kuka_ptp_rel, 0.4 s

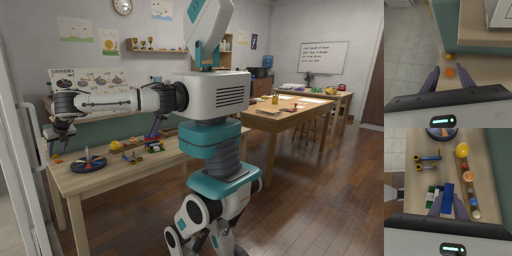R joints 84 23 -94 93 -92 56 -8, 481 51 83, 10 45 -89, 98 -20 0, 31. L joints 90 65 -110 75 -105 39 33, 626 529 65, 57 14 -81, 23 -97 -1, 54. Torso joints 315. Base. Camera -613 667 517, 73 -62 -30, -65 -76 0

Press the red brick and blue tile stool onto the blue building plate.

R: PTP_REL {A1 -1.36, A2 -0.28, A3 -0.70, A4 -0.65, A5 -1.16, A6 -1.16, A7 -0.25}
R: GRIP(0.1)
